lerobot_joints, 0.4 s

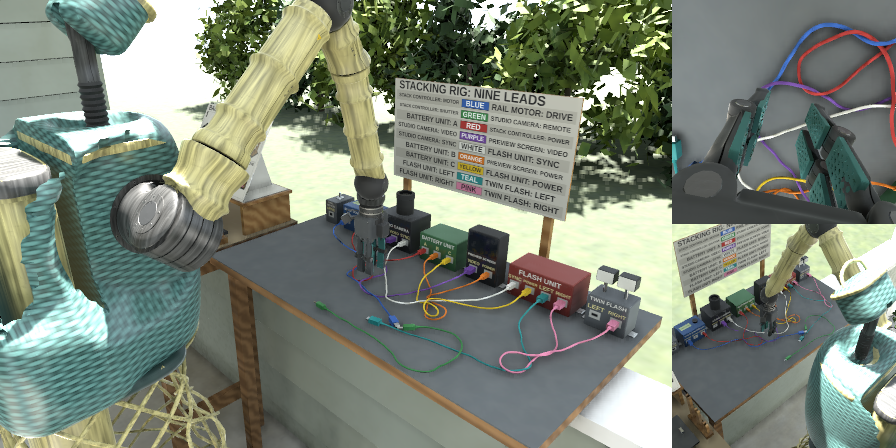R joints 138 1 7 118 -14 -21 103, 644 -167 74, 0 0 -100, 100 9 0, 39. Torso joints 656. Base. Camera -338 -1051 739, 64 67 -38, 71 -70 -2
{"j1.pos": 138.5, "j2.pos": 0.6, "j3.pos": 7.0, "j4.pos": 117.9, "j5.pos": -13.9, "j6.pos": -21.1, "j7.pos": 102.8, "grip.pos": 35, "t1.pos": 656.5, "forward.pos": 0.0, "left.pos": 0.0, "turn_left.pos": 0.0}

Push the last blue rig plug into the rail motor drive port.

{"j1.pos": 141.2, "j2.pos": 4.1, "j3.pos": -2.9, "j4.pos": 125.8, "j5.pos": -6.2, "j6.pos": -15.5, "j7.pos": 110.0, "grip.pos": 35, "t1.pos": 656.6, "forward.pos": 0.0, "left.pos": 0.0, "turn_left.pos": 0.0}
